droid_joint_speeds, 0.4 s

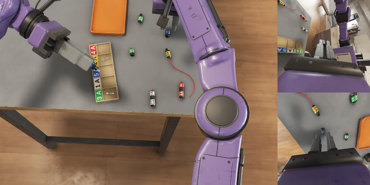R joints 101 24 74 35 69 111 168, 677 -308 41, 0 0 -100, 24 97 0, 21. L joints 108 3 55 46 55 -110 170, 519 -88 163, -59 -76 -29, -60 17 78, 11. Torso joints 576. Camera 200 -170 769, 36 -4 -93, -11 -99 0

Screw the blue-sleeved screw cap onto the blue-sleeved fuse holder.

[-0.08, 0.03, 0.03, 0.04, 0.01, -0.10, 0.07, 0.78, 0.00, 0.00, 0.00, 0.00, 0.00, 0.00, 0.00, 1.00, 0.000]
